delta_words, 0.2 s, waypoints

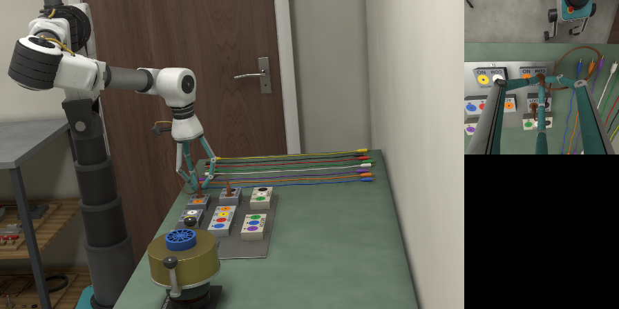R -159 604 1601, 5 99 9, 61 -11 78, 15, tips 0 -13 199, 12 8 200, -12 7 200. Base. Camera 664, -3 31 95, 99 11 0

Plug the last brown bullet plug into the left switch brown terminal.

R right 3 up 3 away 2 tipnear 5 tipleft 3 open 1t500500500i500500499m500500499 B500500500
